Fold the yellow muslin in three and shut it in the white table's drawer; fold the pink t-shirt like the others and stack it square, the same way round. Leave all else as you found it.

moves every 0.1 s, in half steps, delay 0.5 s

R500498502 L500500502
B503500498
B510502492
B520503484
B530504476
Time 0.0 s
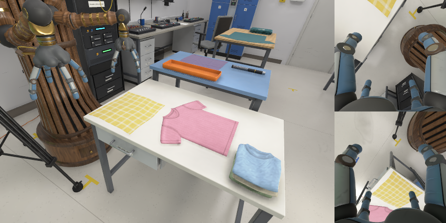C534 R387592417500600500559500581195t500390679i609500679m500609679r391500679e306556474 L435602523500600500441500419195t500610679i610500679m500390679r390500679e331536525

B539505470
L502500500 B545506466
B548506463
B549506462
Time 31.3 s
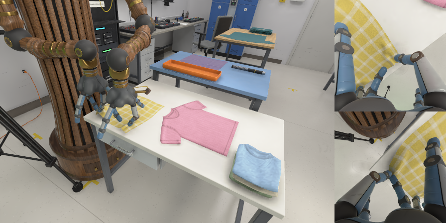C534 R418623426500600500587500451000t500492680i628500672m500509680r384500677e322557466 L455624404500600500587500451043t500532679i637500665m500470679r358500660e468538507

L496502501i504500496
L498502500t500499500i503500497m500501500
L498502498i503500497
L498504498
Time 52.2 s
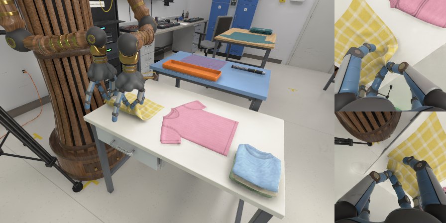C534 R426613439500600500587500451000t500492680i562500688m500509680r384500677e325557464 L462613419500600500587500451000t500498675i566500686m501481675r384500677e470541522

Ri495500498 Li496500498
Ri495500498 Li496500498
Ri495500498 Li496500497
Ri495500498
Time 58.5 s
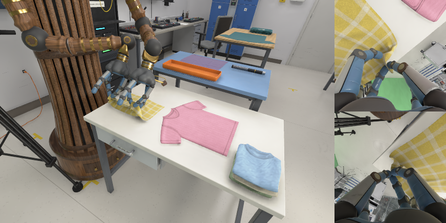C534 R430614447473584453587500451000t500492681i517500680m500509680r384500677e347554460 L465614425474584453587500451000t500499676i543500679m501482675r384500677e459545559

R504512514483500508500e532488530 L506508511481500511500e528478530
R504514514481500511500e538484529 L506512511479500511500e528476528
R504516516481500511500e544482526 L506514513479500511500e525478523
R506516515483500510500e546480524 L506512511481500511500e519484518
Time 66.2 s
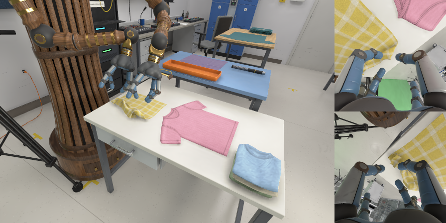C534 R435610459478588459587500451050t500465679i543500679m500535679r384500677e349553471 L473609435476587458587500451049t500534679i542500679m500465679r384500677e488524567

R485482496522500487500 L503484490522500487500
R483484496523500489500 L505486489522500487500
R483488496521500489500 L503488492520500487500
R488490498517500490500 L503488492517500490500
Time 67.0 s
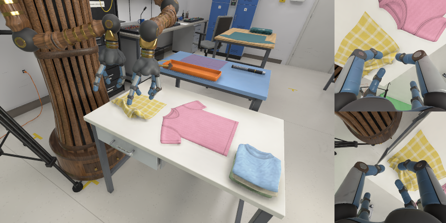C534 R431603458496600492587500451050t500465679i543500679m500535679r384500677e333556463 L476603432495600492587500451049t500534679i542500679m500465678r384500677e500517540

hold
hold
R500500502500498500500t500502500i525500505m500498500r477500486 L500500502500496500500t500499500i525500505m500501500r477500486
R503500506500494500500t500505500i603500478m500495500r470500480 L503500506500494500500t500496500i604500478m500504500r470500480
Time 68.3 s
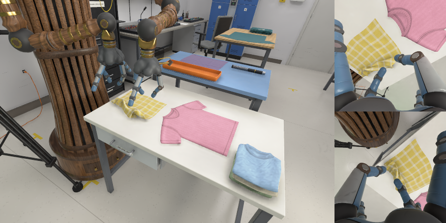C534 R432602462500600500593500462034t500473678i643500660m500527677r355500659e330556462 L480602435500600500592500462039t500529678i645500659m500470678r354500657e501516535

R515510524500470498500r497500497 L513508522502472500500i505500496
R515510522500472500500r497500497 L511510521500472500500
R515512520502472500500r497500497 L511512521500470500500i503500497
R513512520502472498500r497500497 L511512521500470498500
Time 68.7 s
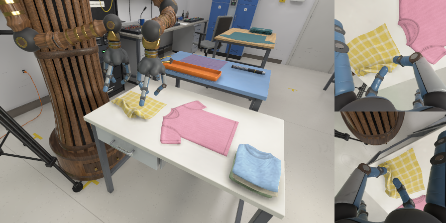C534 R436604467499600500598500483034t500473678i644500659m500526677r358500661e335556464 L483604440500600500598500482027t500524677i644500659m500478676r356500660e498519543

R511512519500470498500r494500494 L509512519500472498500
R510512517500470500500 L508512517500472500500
R510514515500472500500 L508514517502470500500
R510514515500472498500 L508514517502470500500
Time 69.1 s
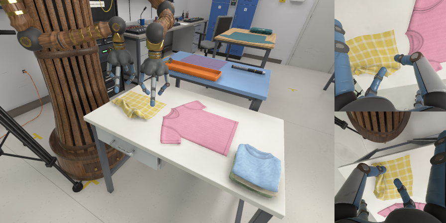C534 R440607473500600499600501506038t500471679i644500659m500529678r360500663e338555465 L487607446500600500600500505038t500529679i645500658m500471679r354500658e494523549

R508514515500472498500 L508514515500472498500
R508514513500470500500 L506514513500472498500
R508514511500472500500 L504514512500472500500
R506516511500478498500 L503516510500478500500
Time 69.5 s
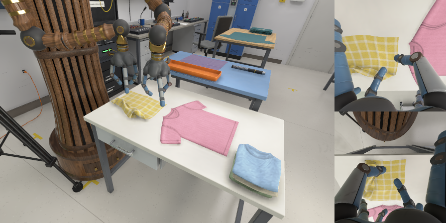C534 R443610477500600500596500529038t500471679i644500659m500529678r360500663e341555467 L489610450500600500596500528038t500529679i646500657m500471679r354500657e489527553

R504518512500484498500 L501516510500486500500
R503518510500490500500 L501518510500490498500e482512504
R503518508502494500500 L503520508500492498500
R505518507502494498500 L501518506500494500500
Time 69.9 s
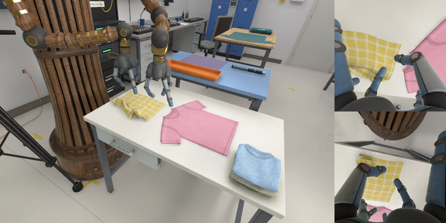C534 R446614480500600500587500550038t500471679i644500659m500529678r360500663e343554467 L491613453500600500587500549038t500529679i646500657m500471679r354500657e484531556

R503518506500494498500 L501516506500494500500
R501514504500496500500 L501516504
R500512502500498500500 L499512504500496500500
R500508502500498500500 L498508502
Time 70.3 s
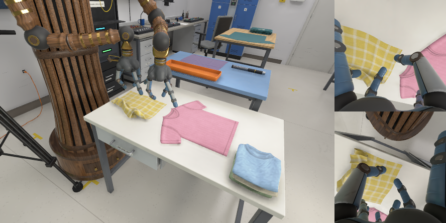C534 R447618482500600499579501561038t500471679i644500659m500529678r360500663e344554468 L493618455500600500580500560038t500529679i646500657m500471679r354500657e479533558

R498504502 L498504500
L498500500500500498500
hold
hold
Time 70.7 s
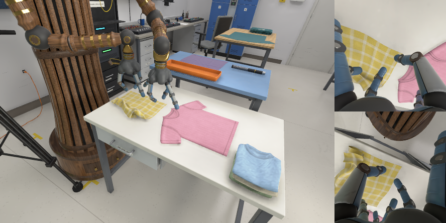C534 R449622484500600500577500564038t500471679i644500659m500529678r360500663e345554468 L493622456500600500577500564038t500529679i646500657m500471679r354500657e478535558

R498502498 L498500500
R498504498 L498502500
R498506498 L496506501
R498508498 L496508501
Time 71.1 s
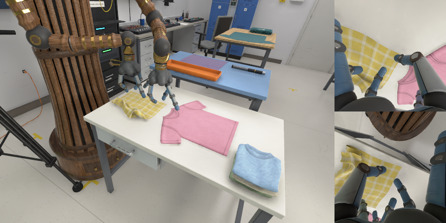C534 R449623484500600500576500565038t500471679i644500659m500529678r360500663e346554468 L493623457500600500576500565038t500529679i646500657m500471679r354500657e477535558

R498510498 L498510500
R498510500 L498510498
R498510500 L498510498
R498510498 L498508500
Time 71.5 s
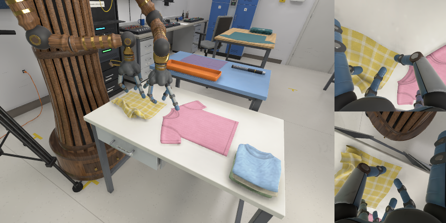C534 R449624484500600500576500565038t500471679i644500659m500529678r360500663e346554468 L493624457500600500576500565038t500529679i646500657m500471679r354500657e477535558

R498510498 L498508500
R498510498 L498508500
R498506498 L498506500
R498504498 L498504500
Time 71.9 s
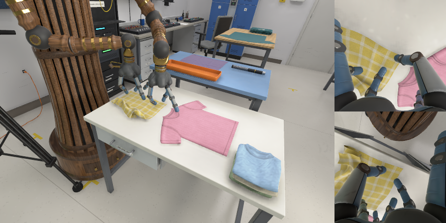C534 R449626483500600500576500565038t500471679i644500659m500529678r360500663e346554468 L493626457500600500576500565038t500529679i646500657m500471679r354500657e476536557

Rt500501499m500498499r495500495
Rt500504498i499500501m500493497r497500497
Rt500507497i495500504m500489495r501500501
Rt500509497i491500507m500487494r504500503
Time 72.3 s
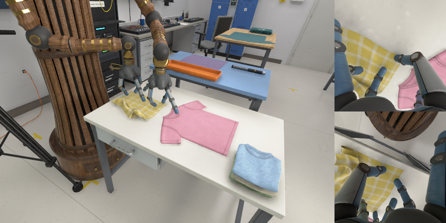C534 R449629483500600500576500565038t500471678i644500659m500529678r360500663e346554468 L493629456500600500576500565038t500529679i646500657m500471679r354500657e476536557

Rt500506498i492500507r506500504
Rt500493504i507500494m500511506r494500495 Lm499500501
Rt500495505m500508507r489500491 Lt500496500m500504500
Rt500498503m500505505
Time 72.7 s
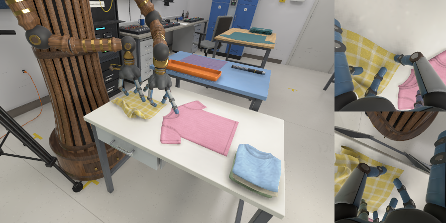C534 R449629483500600500576500565033t500473677i644500660m500526677r360500663e346554468 L493629457500600500576500565037t500528679i646500657m500471678r354500657e476536557

Rt500501502m500499502 Lt500496500m500504500
Rt500503501m500497501 Lt500496501m500504501
Rt500504501m500497501
Rt500504501m500496501 Lt500496501m500504501
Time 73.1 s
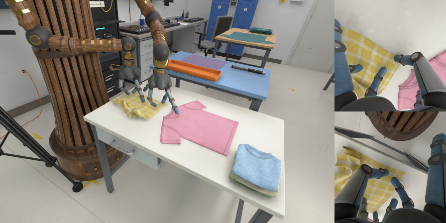C534 R449630483500600500576500565018t500479675i638500664m500517674r364500666e346554468 L493629457500600500576500565037t500528679i646500657m500472678r354500657e476536557

Rt500504500m500496500 Lt500496500m500505500
Rt500504500m500496500 Lt500495500m500505500
Rt500504500m500496500 Lt500496500m500505500
Rt500503501m500496501 Lt500496501m500504501
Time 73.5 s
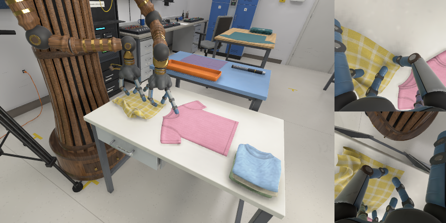C534 R449629483500600500576500565022t500479678i644500660m500520678r355500658e346554468 L493629456500600500576500565026t500522678i646500657m500477678r354500657e476536557

Rt500503501m500497501 Lt500496501m500504501
Rt500504501m500496501 Lt500496500m500504500
Rt500504500m500496500 Lt500495500m500505500
Rt500502500m500494502 Lt500495500m500505500
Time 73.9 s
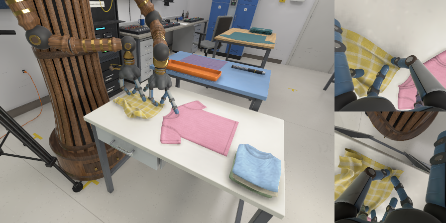C534 R449629483500600500576500565009t500486678i644500660m500515678r355500658e346554468 L493629456500600500576500565013t500516678i646500657m500483678r354500657e476536557

Rt500510494i501500499m500487492r501500500 Lt500497498m500505497
Rt500522487i498500502m500473481r504500503 Lt500485491i495500505m500521487r505500504
Rt500531479i494500505m500463467r507500506 Lt500475483i493500506m500534475r507500506
Ri491500507m500463469r507500505 Lt500472481i492500506m500539470r508500506
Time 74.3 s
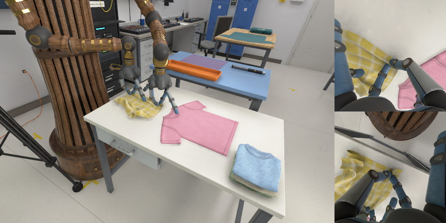C534 R449629483500600500576500565000t500491679i644500660m500510679r355500658e346554468 L493629456500600500576500565001t500510679i646500657m500489679r354500657e476536557

Ri492500506m500465471r506500504 Li492500506r508500506
Ri494500504r505500503 Li492500506r508500506
Rr501500501 Li492500505r508500505
Ri500501500 Li492500505r508500505
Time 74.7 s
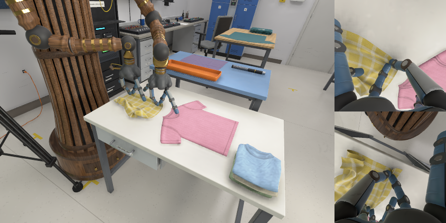C534 R449629483500600500576500565000t500491680i643500661m500507679r359500662e346554468 L493629456500600500576500565000t500509679i645500658m500490679r355500658e476536557

Ri502500498r497500498 Li492500505r508500505
Li492500505r508500505
Li491500505r509500505
Lr508500504
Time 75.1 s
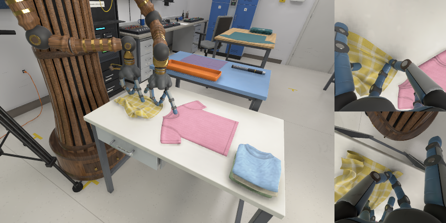C534 R449629483500600500576500565000t500494678i629500671m499506678r373500672e346554468 L493629456500600500576500565000t500508679i635500666m500490679r365500666e476536557

Li495500502r506500503
Li496500502r504500502
Ri506500496 Li497500501
hold
